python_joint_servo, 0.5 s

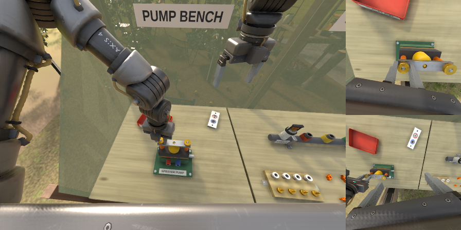R joints 146 23 -122 108 -68 46 157, 461 -201 429, 0 0 -100, 22 -98 0, 110. L joints 127 -4 -129 127 -37 9 -163, 367 51 192, 0 0 -100, -27 -96 0, 29. Torso joints 777. Base. Head 0 50. Camera 127 -1 649, 64 0 -77, 0 -100 0
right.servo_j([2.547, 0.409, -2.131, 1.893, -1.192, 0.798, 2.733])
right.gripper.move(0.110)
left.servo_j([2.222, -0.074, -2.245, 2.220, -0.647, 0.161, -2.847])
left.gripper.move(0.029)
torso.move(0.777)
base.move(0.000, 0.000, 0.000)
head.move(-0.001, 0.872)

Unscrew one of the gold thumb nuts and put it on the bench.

right.servo_j([2.548, 0.409, -2.131, 1.892, -1.193, 0.800, 2.732])
left.servo_j([2.214, -0.065, -2.227, 2.219, -0.669, 0.167, -2.346])
left.gripper.move(0.000)
